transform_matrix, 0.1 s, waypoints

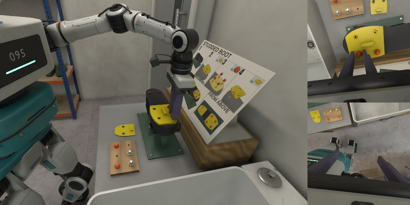R 236 -229 446, 0 0 -100, 0 -100 0, 128. L 587 110 178, 0 0 -100, -31 95 0, 27. Base. Camera 549 -387 536, -7 84 -54, 99 12 6
right matrix: 1.000 0.000 -0.001 0.236 0.000 -1.000 0.000 -0.229 -0.001 0.000 -1.000 0.446; gripper: 0.128
left matrix: -0.951 -0.309 0.002 0.587 -0.309 0.951 0.000 0.110 -0.002 -0.001 -1.000 0.178; gripper: 0.027
base: 0.000 0.000 0.000

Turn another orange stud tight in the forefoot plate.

right matrix: 1.000 0.000 0.000 0.236 0.000 -1.000 0.000 -0.229 0.000 0.000 -1.000 0.446
left matrix: -0.955 -0.296 0.002 0.586 -0.296 0.955 -0.002 0.110 -0.001 -0.003 -1.000 0.178; gripper: 0.000
